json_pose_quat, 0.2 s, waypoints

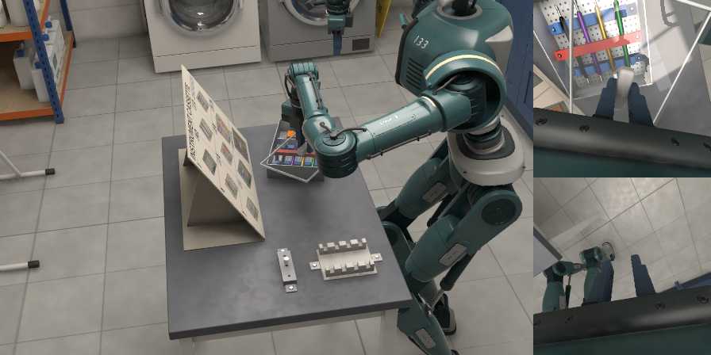R 293 -387 952, -1 0 -100, -14 -99 0, 26. L 392 67 911, -2 0 -100, -83 55 1, 17. Base. Camera 385 1587 1968, 6 -79 -60, -100 -3 -5
{"right": {"position": [0.293, -0.387, 0.952], "rotation": [0.002, 0.998, -0.070, -0.002], "gripper": 0.026}, "left": {"position": [0.392, 0.067, 0.911], "rotation": [0.006, 0.473, -0.881, -0.005], "gripper": 0.017}, "base": [0.000, 0.000, 0.000]}

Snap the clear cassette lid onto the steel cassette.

{"left": {"position": [0.398, 0.036, 0.909], "rotation": [0.002, 0.541, -0.841, -0.003], "gripper": 0.000}}
